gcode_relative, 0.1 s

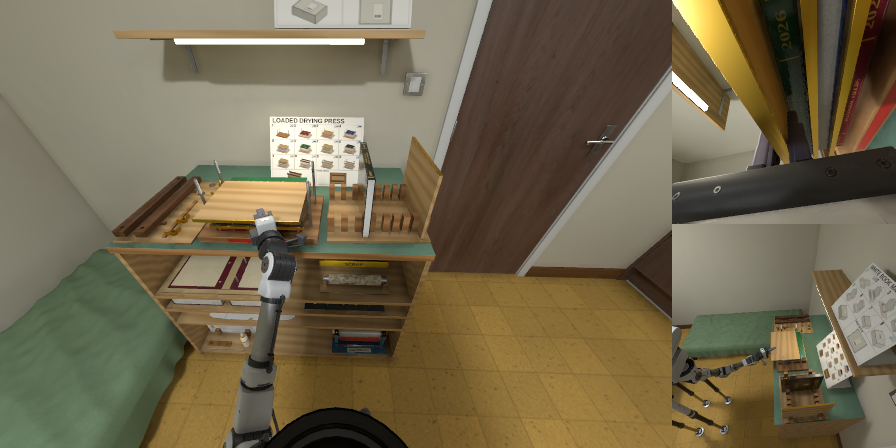R 820 224 130, 91 41 -1, -1 0 -100, 10. Base. Head 0 39. Camera 256 0 551, 78 0 -63, 0 -100 0

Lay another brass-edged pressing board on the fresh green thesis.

G91 G1 X0.0 Y0.0 Z0.0 A0.0 B0.0 C0.0 S23.9
